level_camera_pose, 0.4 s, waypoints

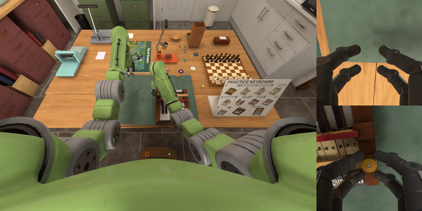R -2 683 446, 0 100 0, -99 0 11, 14, tips 19 -15 146, 18 15 147, -18 15 146, -18 -15 147. L -198 572 553, -1 100 0, 1 0 -100, 27, tips 18 22 147, 18 -21 147, -18 -21 147, -18 22 147. Base. Head 0 63. Camera 1571, 0 89 45, 100 0 0
R499671361500600500401500511014t500500500i500500500m500500500r500500500 L451643388499600500501500400027t500500500i500500500m500500500r500500500 B500500500 E500500

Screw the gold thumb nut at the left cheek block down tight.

R498668363499600502405500467032t500491500i500509500m500509500r500491500 Lm500501500r500501500 E500499
